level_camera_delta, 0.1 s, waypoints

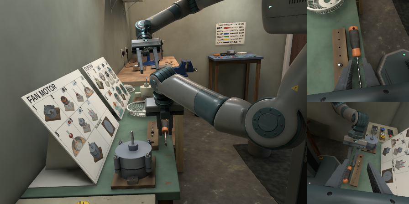R -23 153 939, 10 62 -78, -99 0 -13, 55. L 26 375 802, 1 89 47, 100 0 -2, 26. Base. Camera 403, -2 30 95, 100 5 0

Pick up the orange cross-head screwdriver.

R500500500500500500500 L500508500500500500500 B499501500
